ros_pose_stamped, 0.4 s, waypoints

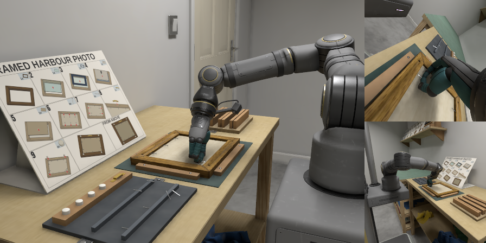R 385 -48 13, 2 0 -100, 0 100 0, 0, tips 15 33 91, 16 44 92, 6 37 54. Base. Camera 88 725 352, 39 -88 -27, -91 -40 0
pose: {position: {x: 0.3855, y: -0.0478, z: 0.0133}, orientation: {x: 0.001, y: 1.000, z: 0.001, w: 0.010}}
gripper: {position: 0.0000}
thumb: {thumb_x: 0.0148, thumb_y: 0.0325, thumb_z: 0.0907}
index: {index_x: 0.0158, index_y: 0.0436, index_z: 0.0920}
middle: {middle_x: 0.0056, middle_y: 0.0374, middle_z: 0.0543}
base: {forward: 0.0000, left: 0.0000, turn_left: 0.000}

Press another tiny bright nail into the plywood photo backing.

pose: {position: {x: 0.3766, y: -0.0491, z: 0.0127}, orientation: {x: -0.001, y: 1.000, z: 0.000, w: 0.003}}
thumb: {thumb_x: 0.0156, thumb_y: 0.0370, thumb_z: 0.0883}
index: {index_x: 0.0164, index_y: 0.0402, index_z: 0.0903}
middle: {middle_x: 0.0056, middle_y: 0.0374, middle_z: 0.0542}
